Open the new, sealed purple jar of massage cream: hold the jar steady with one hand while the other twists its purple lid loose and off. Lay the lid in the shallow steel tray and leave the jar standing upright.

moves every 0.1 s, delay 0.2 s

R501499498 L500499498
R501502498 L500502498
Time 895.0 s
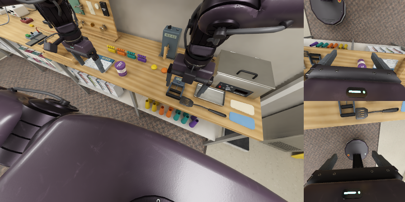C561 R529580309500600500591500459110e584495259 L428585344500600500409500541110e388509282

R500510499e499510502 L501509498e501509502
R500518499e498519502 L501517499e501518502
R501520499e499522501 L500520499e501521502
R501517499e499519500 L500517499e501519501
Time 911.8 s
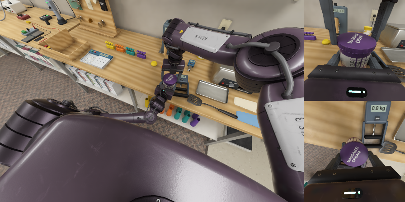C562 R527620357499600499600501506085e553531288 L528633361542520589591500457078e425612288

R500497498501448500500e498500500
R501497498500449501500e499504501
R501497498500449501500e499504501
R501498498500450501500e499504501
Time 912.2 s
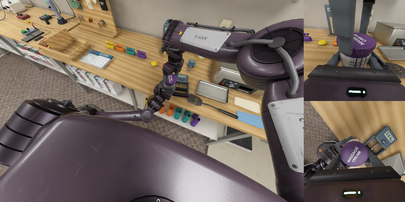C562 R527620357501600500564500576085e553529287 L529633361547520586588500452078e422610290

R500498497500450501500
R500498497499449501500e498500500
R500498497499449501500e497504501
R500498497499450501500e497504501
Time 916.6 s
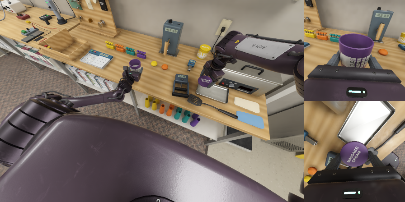C562 R590631360503600508530507405085e583533282 L465633400520519596598500480078e395587293

R523521499502500500500 L455499526500494500500
R514518499 L455501526500494500500
R508514498 L457505524500494500500
R503507498501500499500 L466513518500494500500
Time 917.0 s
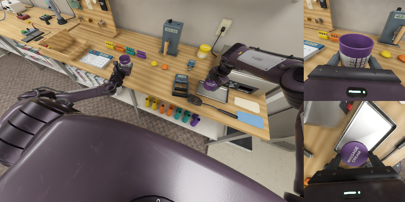C562 R600641361503599511530509405085e585542282 L444634412511519597599500489078e393583294

R501501498 L476518512501494500500
L487518505501495500500
L496514501500497501500
L500507499
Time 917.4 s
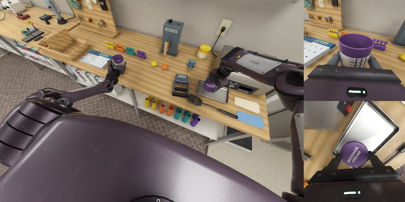C562 R601643361504599511530510405085e585543281 L433641419503519598600499497078e398588294

L500501498500499500500
hold
hold
hold
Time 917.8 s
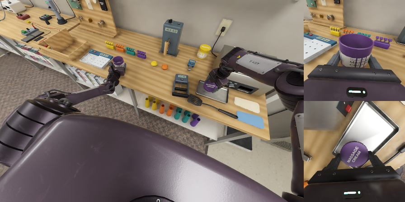C562 R601643361504599511530510405085e585543282 L433644419501519598600500499078e399589295

hold
hold
hold
hold
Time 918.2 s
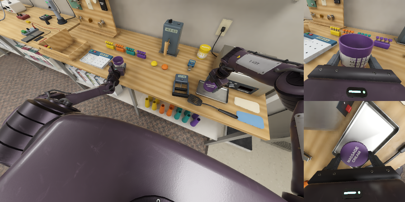C562 R601643361504599511530510405085e585543282 L433644419501519598600500499078e399589295

R502506498
R505513498 L501500499
R504515498 L501503499
R502513499 L501503498
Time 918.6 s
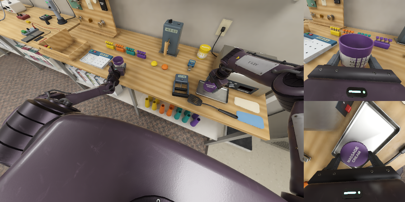C562 R602646361504599511530509405085e585546282 L433644419501519598600500499078e399590295

R500511498 L500501498
R500510497501501500500 L500501498
R501507497
R501505497 L500499499
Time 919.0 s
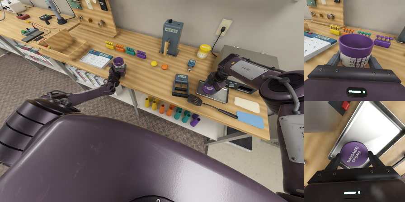C562 R602652361504599512530510405085e583550283 L433646419501519598600500499078e400591295

hold
hold
hold
hold
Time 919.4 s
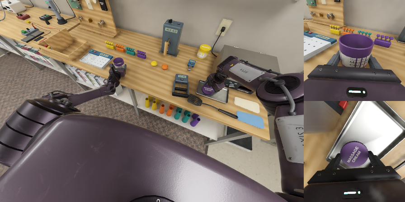C562 R602654361504599512530510405085e583552283 L433647419501519598600500499078e400591295

R500499498500500500510 L501498498501500500515
R500499498500500500508
R500499497
hold
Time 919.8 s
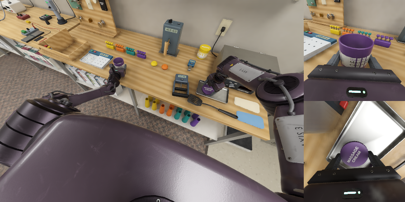C562 R602654361504599512530510405085e583552283 L433647419501519598600500499078e401591295

hold
hold
hold
hold
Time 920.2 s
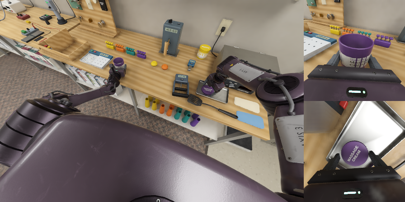C562 R602653361504599512530510405093e583552283 L433646419501519598600500499087e401591295

R500498498 L500499498500500500517
R500494498 L500498493
R500488497 L500496487
R502482494 L499494480
